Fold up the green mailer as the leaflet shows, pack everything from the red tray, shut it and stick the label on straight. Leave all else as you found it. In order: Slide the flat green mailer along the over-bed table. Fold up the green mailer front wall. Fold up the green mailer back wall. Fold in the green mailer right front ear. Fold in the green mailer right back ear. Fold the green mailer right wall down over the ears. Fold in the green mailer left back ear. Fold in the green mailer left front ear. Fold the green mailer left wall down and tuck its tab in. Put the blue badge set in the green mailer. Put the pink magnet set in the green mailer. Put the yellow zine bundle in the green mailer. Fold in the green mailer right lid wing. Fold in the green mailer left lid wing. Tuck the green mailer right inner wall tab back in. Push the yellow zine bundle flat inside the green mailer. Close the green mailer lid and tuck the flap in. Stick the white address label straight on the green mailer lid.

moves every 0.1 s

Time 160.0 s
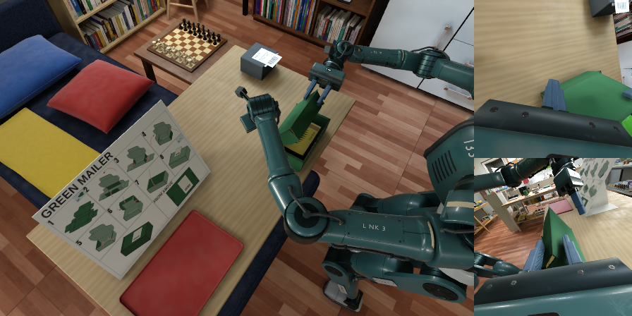C557 R564680418447525419417501555037e667669455 L521687405504590543585475546000e538643309

R509512496509496511500 L516514520472474495500
R504507499504498505500 L513511515479481497500
L510509511484485498500
R500502501501500500500 L508508510485486497500
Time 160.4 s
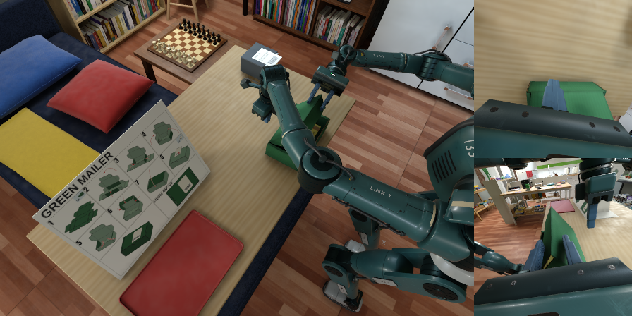C557 R566682417447525419415488551037e670671454 L526692411501599514567489574000e548638335

L509508511487489498500
L509511510493494499500
L508513508498498500500
L507514507500499500500
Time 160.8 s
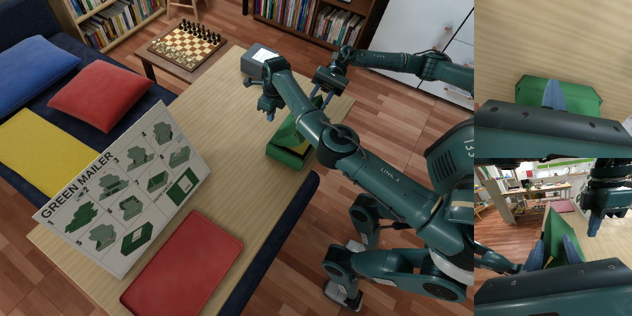C557 R566682417447525419415488551037e670671454 L531697416503600499556499583000e560639348

L508514508500499500500
L507514509
L507512510
L507511510500500501500e531505521
